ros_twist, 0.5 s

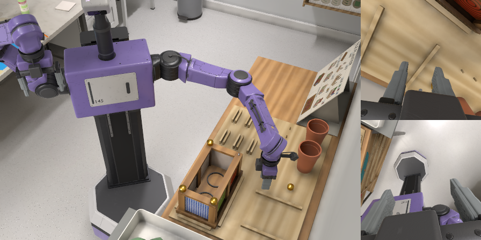R 374 -200 600, 0 0 -100, 0 -100 0, 94. L 557 509 155, 0 -1 -100, -96 26 0, 42. Base. Camera 1416 23 1454, -68 13 -72, 20 98 -1

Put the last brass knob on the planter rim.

right_twist: {linear: {x: 0.000, y: 0.000, z: 0.000}, angular: {x: 0.00, y: 0.00, z: 0.00}}
right_gripper: {position: 0.094}
left_twist: {linear: {x: -0.044, y: 0.181, z: -0.075}, angular: {x: -0.01, y: 0.01, z: 2.02}}
left_gripper: {position: 0.042}
cmd_vel: {linear: {x: 0.000, y: 0.000}, angular: {z: 0.000}}
